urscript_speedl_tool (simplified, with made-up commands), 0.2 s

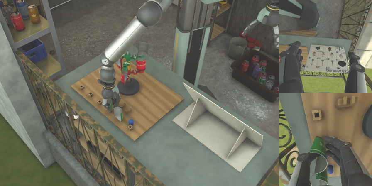R -154 1177 970, 0 100 0, 70 0 71, 0, tips 0 -10 145, 23 5 146, 0 7 147, -23 7 146. L 549 785 1035, 0 100 0, 70 0 -71, 126, tips 0 76 145, 23 -74 147, 0 -74 147, -23 -74 147. Camera 1232, 0 75 67, 100 0 0

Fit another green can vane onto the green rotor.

right: speedl(in_tool([0.001, 0.003, -0.073, -0.01, 0.00, 0.05]), a=5)
right: rq_move(255)
right: set_thumb([0.000, 0.030, -0.017])
right: set_index([0.000, -0.016, -0.009])
right: set_middle([0.000, -0.017, -0.007])
right: set_ring([0.000, -0.018, -0.007])
left: speedl(in_tool([0.000, 0.000, 0.000, 0.00, 0.00, 0.00]), a=5)
left: rq_move(0)
left: set_thumb([0.000, 0.000, 0.000])
left: set_index([0.000, 0.000, 0.000])
left: set_middle([0.000, 0.000, 0.000])
left: set_ring([0.000, 0.000, 0.000])
